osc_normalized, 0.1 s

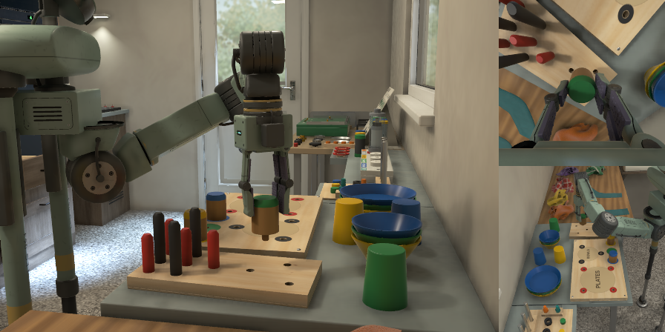R 566 -258 135, 1 -1 -100, 94 34 1, 44. Base. Camera 501 -1107 351, 5 98 -18, 100 -5 -1

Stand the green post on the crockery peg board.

[-0.057, 0.127, 0.005, 0.000, 0.000, 0.000, 0.41, 0.000, 0.000, 0.000]
